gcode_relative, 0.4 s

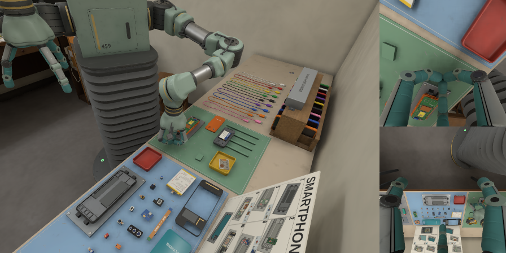R 390 -230 314, 0 0 -100, 0 100 0, 142, tips 0 -82 147, 71 41 147, -71 41 147. L 472 92 23, 0 0 -100, -1 -100 0, 4, tips 0 10 133, 8 -5 133, -9 -5 133. Base. Camera 981 -130 584, -66 38 -65, 45 89 6

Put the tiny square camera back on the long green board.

T2 G91 G1 X0.0 Y0.0 Z4.1 A0.0 B0.0 C0.0 S0.0
